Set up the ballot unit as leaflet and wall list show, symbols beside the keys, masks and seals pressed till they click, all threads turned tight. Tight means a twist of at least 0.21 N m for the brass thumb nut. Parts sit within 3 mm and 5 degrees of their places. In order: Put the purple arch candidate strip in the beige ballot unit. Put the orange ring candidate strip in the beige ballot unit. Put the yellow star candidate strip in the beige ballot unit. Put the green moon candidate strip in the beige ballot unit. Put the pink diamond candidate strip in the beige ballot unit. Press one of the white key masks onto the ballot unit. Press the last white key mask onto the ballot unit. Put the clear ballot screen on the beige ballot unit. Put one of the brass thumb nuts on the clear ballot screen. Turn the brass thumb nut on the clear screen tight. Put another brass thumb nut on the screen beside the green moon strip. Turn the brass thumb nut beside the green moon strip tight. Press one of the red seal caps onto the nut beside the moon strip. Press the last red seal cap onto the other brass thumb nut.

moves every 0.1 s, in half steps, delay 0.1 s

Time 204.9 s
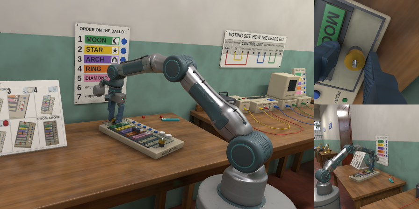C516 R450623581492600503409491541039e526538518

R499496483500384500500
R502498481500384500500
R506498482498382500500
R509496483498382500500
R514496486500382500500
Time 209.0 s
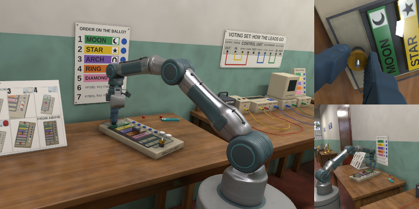C516 R454624576501600492515492402025e525541520

R490496504500616502500
R491496506500614500500
R495496507500604500500
R496496508501588502500
R499496504501560501500
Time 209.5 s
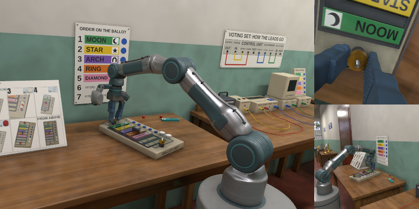C516 R451624577494600493426491433025e526540520

R501496503502530501500
hold
R503496499
hold
R503496499500506500500
R502496501500530500500
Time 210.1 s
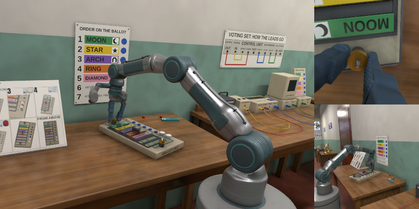C516 R451624578492600496411491456025e526539519

R502496505500558500500
R501496509500590500500
R503496511499608502500
R505496511500604502500
R507496507500584502500
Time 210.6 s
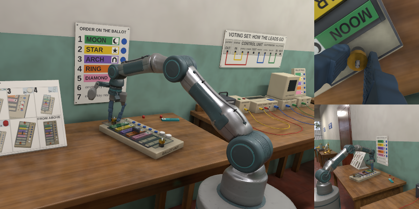C516 R450623580491600500402491518027e527537519

R507498504502550499500
R505498502502522499500
hold
hold
R505498502500518500500
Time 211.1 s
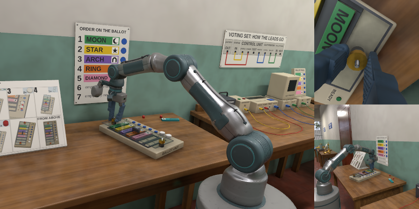C516 R451623581492600504412491547026e527537518

R506498503500538500500
R508498502500550500500
R506498501501546502500
R506498500501530502500
hold
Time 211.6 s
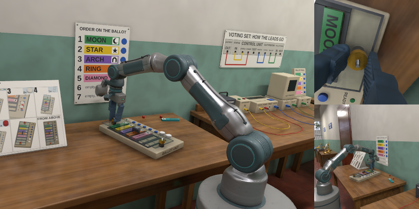C516 R452623582494600505429492570025e527537518

hold
hold
R501498499500504500511
hold
hold
hold
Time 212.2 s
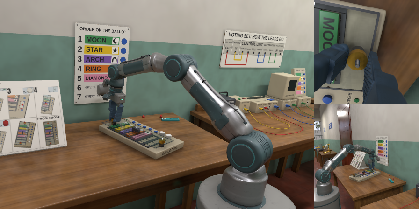C516 R452623582494600506433492574033e527537518

R504494498
R503492500
R501484501
R500478500
R503460503502500504493
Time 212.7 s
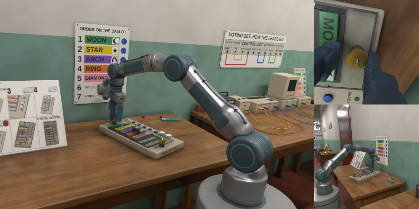C516 R452622582494600506434492574036e527537518

R508434509503502508500
R517426529508512518500
R529444552513524533500
R540470573515536547500
R546484581517544553500
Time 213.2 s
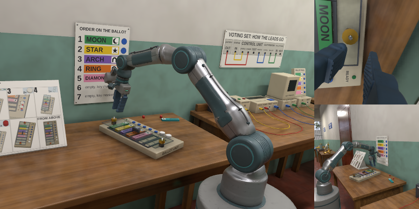C516 R455609590479597514445476580029e534528516

R552492588516550552500
R558498596513556549500
R566504607511560547500
R571508611506564545500
R575516612499564541500
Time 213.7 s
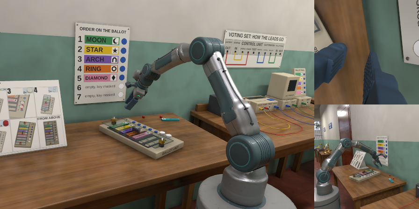C516 R471609617453577544508455589029e551519518

R574524610489560539500
R570536602482552535500
R563548590476544529500
R549554568477532520500
R531554541485516511500
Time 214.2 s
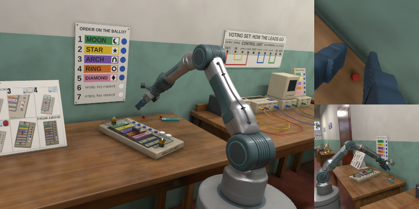C516 R486618640453572552553475581029e555526529

R513542516493506505500
R505528502
R501512497
R501506497
hold
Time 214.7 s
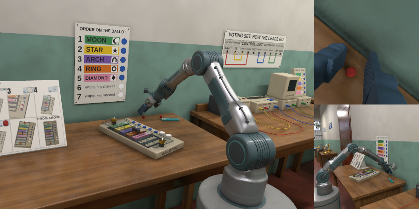C516 R488626643453573551557481580029e555532536

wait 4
R501496497
R498496496
hold
R501498497
hold
